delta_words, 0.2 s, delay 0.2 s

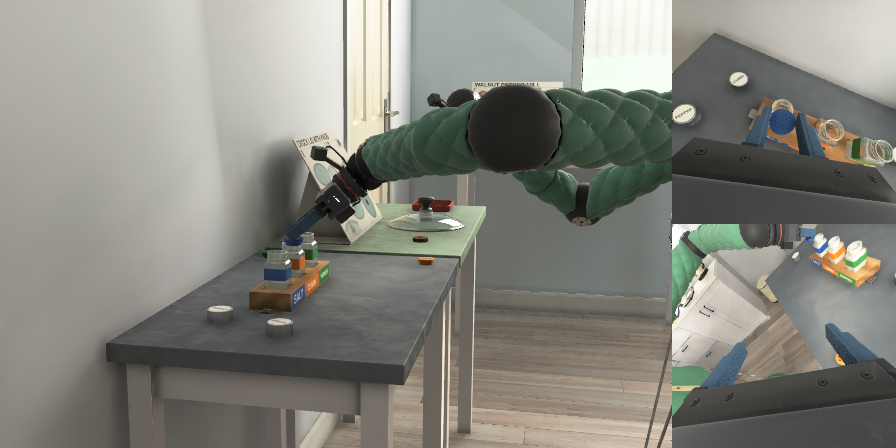R 252 182 1936, -26 49 -83, -79 39 48, 110. L -79 290 1595, -76 65 2, 3 0 100, 34. Camera 1188, 0 17 99, 100 1 0

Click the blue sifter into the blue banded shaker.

R right 0 tipaway 0 L left 9 close 10
